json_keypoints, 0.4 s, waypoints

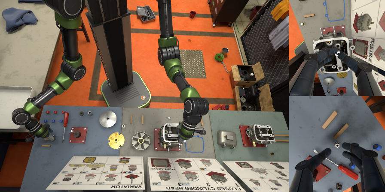R 324 -618 50, 0 0 -100, -94 -33 0, 25, tips 0 -22 145, 12 20 147, -12 20 147. L 703 13 249, 0 1 -100, 73 -68 0, 5, tips 0 10 145, 12 -6 146, -12 -18 146. Base. Camera 740 -253 1080, -34 23 -91, 48 88 4
{"right": {"points": [323.6, -618.2, 170.2, 345.1, -610.6, 50.3, 302.4, -625.4, 50.2], "thumb": [0.0, -21.8, 145.5], "index": [11.5, 20.5, 146.6], "middle": [-11.5, 20.4, 146.7]}, "left": {"points": [703.4, 12.5, 369.3, 712.8, 4.7, 249.3, 694.2, 21.9, 249.4], "thumb": [0.0, 10.2, 145.5], "index": [11.5, -6.5, 145.6], "middle": [-11.5, -17.9, 146.5]}, "base": [0.0, 0.0, 0.000]}

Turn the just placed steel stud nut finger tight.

{"right": {"points": [323.7, -617.9, 170.3, 345.8, -610.2, 50.4, 302.2, -625.4, 50.3], "thumb": [0.0, -22.0, 146.1], "index": [11.5, 20.8, 146.7], "middle": [-11.5, 20.8, 146.8]}, "left": {"points": [702.8, 14.3, 368.9, 708.9, 6.1, 248.9, 697.2, 22.3, 248.9], "thumb": [0.0, 4.2, 144.7], "index": [11.5, -4.5, 144.6], "middle": [-11.5, -17.1, 146.5]}}
